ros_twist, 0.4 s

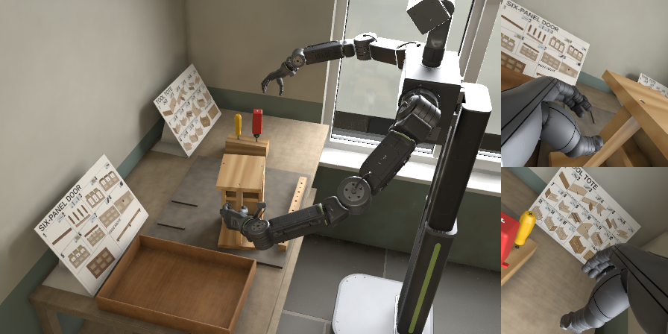R 662 -414 1072, 5 6 -100, 100 0 5, 62, tips 12 2 104, 18 77 105, 4 77 105, -10 77 102, -23 78 91. L 585 393 1059, 17 -93 -33, -98 -19 1, 35, tips 13 -15 104, 20 -62 105, 5 -63 105, -8 -34 55, -18 -33 50. Base. Camera 207 1597 2134, 21 -78 -58, -96 -27 2

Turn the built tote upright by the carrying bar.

right_twist: {linear: {x: -0.003, y: -0.005, z: 0.000}, angular: {x: 0.00, y: 0.00, z: 0.00}}
right_gripper: {position: 0.062}
right_thumb: {thumb_x: 0.000, thumb_y: 0.000, thumb_z: 0.000}
right_index: {index_x: 0.000, index_y: 0.000, index_z: 0.000}
right_middle: {middle_x: 0.000, middle_y: 0.000, middle_z: 0.000}
right_ring: {ring_x: 0.000, ring_y: 0.000, ring_z: 0.000}
right_little: {little_x: 0.000, little_y: 0.000, little_z: 0.000}
left_twist: {linear: {x: -0.002, y: -0.005, z: 0.003}, angular: {x: 0.00, y: 0.00, z: 0.00}}
left_gripper: {position: 0.034}
left_thumb: {thumb_x: 0.000, thumb_y: 0.000, thumb_z: 0.000}
left_index: {index_x: 0.000, index_y: 0.000, index_z: 0.000}
left_middle: {middle_x: 0.000, middle_y: 0.000, middle_z: 0.000}
left_ring: {ring_x: 0.000, ring_y: 0.000, ring_z: 0.000}
left_little: {little_x: 0.000, little_y: 0.000, little_z: 0.000}
cmd_vel: {linear: {x: 0.000, y: 0.000}, angular: {z: 0.000}}
